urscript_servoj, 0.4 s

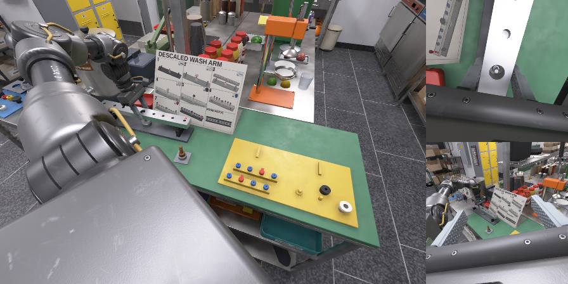R joints 111 38 -55 143 -40 -11 -47, 325 13 581, 20 97 -11, 97 -19 15, 110. L joints 14 96 -43 65 -64 32 -170, 282 754 86, 14 -22 -97, -84 -54 0, 46. Torso joints 816. Base. Head 50 49. Camera 101 61 629, 42 50 -75, 76 -64 0
servoj([1.9397, 0.6691, -0.9567, 2.4950, -0.7005, -0.1896, -0.8186]) # right
rq_move(0) # right
servoj([0.2485, 1.6726, -0.7446, 1.1395, -1.1099, 0.5498, -2.9712]) # left
rq_move(149) # left
set_torso([0.816])
set_base([0.000, 0.000, 0.0000])
set_head([0.8702, 0.8517])

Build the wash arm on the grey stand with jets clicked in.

servoj([1.9391, 0.6727, -0.9553, 2.4981, -0.6996, -0.1890, -0.8176]) # right
servoj([0.2322, 1.6355, -0.7686, 1.1219, -1.0574, 0.5379, -2.9653]) # left
rq_move(172) # left
set_base([0.000, 0.000, 0.0003])
